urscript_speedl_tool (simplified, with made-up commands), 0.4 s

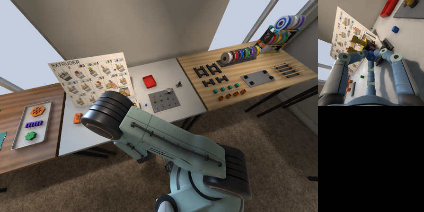R -150 617 285, -30 8 95, 3 100 -8, 18, tips 0 -16 146, 15 8 146, -15 9 146. Base. Head -17 61. Camera 1450, 0 88 48, 100 0 0

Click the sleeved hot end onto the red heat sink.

speedl(in_tool([0.000, 0.000, -0.002, 0.00, 0.00, 0.00]), a=5)
rq_move(207)
set_thumb([0.000, -0.033, 0.011])
set_index([0.039, 0.023, 0.016])
set_middle([-0.036, 0.024, 0.016])
set_base([0.000, 0.000, 0.000])
set_head([0.00, 0.00])
